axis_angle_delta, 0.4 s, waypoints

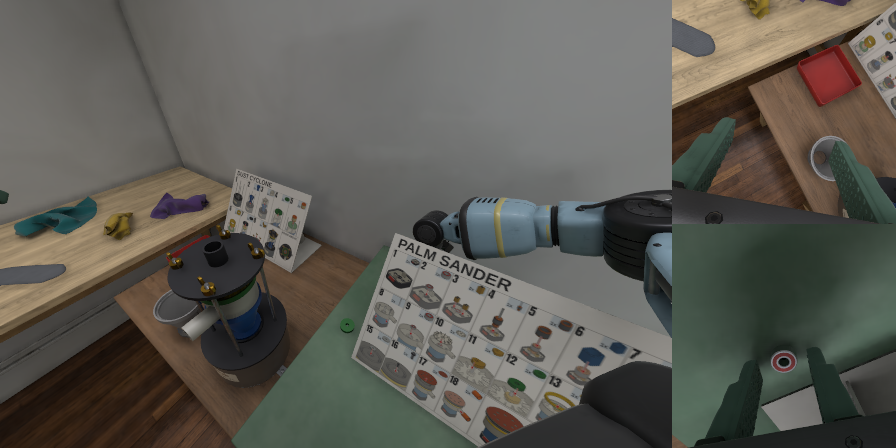R 513 -336 25, -5 10 -99, -91 -42 0, 38. L 653 464 369, 56 0 -83, 0 -100 0, 78. Base. Head -16 36. Camera 169 -24 564, 77 -22 -59, -28 -96 0

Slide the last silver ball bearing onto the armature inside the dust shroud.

right position: 0.0 0.0 -1.0; rotation: -0.14 -0.99 -0.10 0.1; gripper: 0.0
left position: 0.0 0.0 0.0
base: 0.0 0.0 0.0
